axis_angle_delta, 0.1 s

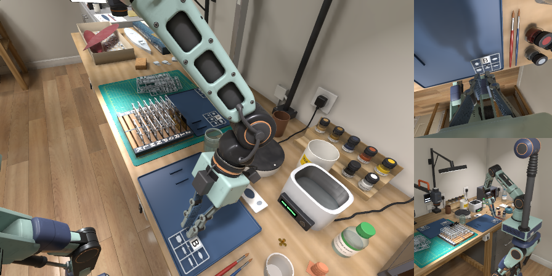R 424 -168 866, -42 -2 -91, 3 -100 1, 14. Base. Camera 322 -351 1338, 42 60 -68, 85 -52 6

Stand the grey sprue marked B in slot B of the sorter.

position: 0.4 -1.6 -0.8; rotation: -0.24 0.97 -0.10 1.6
